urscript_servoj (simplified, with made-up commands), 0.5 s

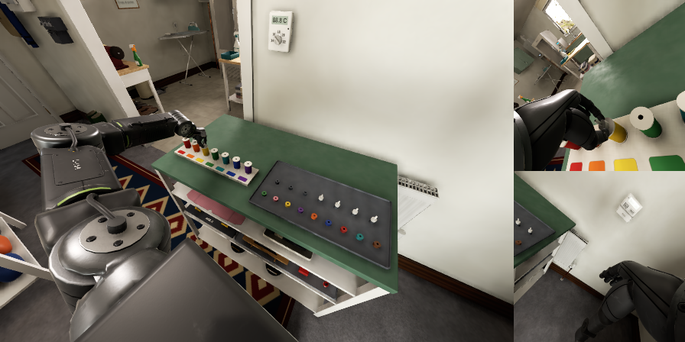R joints -64 76 92 125 87 -81 21, 374 -428 283, 0 0 -100, 100 0 0, 81, tips 13 -10 103, 18 89 104, 3 90 105, -11 90 102, -24 88 86. L joints 67 89 -85 79 71 -36 35, 467 636 77, 5 2 -100, -86 -52 -5, 5, tips 12 -29 103, 15 -55 105, 6 -38 52, -8 -36 47, -19 -36 42. Torso joints 737. Base. Head 38 46. Camera 114 48 559, 55 43 -72, 61 -79 0
right: servoj([-1.1166, 1.3244, 1.6068, 2.1765, 1.5251, -1.4218, 0.3635])
right: rq_move(0)
right: set_thumb([0.013, -0.010, 0.103])
right: set_index([0.018, 0.089, 0.104])
right: set_middle([0.003, 0.090, 0.105])
right: set_ring([-0.011, 0.090, 0.102])
right: set_little([-0.024, 0.088, 0.086])
left: servoj([1.1730, 1.5543, -1.4915, 1.3840, 1.2366, -0.6299, 0.6073])
left: rq_move(240)
left: set_thumb([0.012, -0.029, 0.103])
left: set_index([0.015, -0.055, 0.105])
left: set_middle([0.006, -0.038, 0.052])
left: set_ring([-0.008, -0.036, 0.047])
left: set_little([-0.019, -0.036, 0.042])
set_torso([0.737])
set_base([0.000, 0.000, 0.0000])
set_head([0.6601, 0.7996])

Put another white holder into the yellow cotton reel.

right: servoj([-1.1160, 1.3240, 1.6076, 2.1759, 1.5260, -1.4227, 0.3626])
left: servoj([1.1679, 1.5527, -1.4964, 1.3850, 1.2291, -0.6235, 0.6156])
left: rq_move(180)
left: set_thumb([0.012, -0.012, 0.104])
left: set_index([0.012, -0.059, 0.105])
left: set_middle([0.006, -0.037, 0.061])
left: set_ring([-0.008, -0.034, 0.054])
left: set_little([-0.018, -0.033, 0.049])
set_head([0.6575, 0.7997])
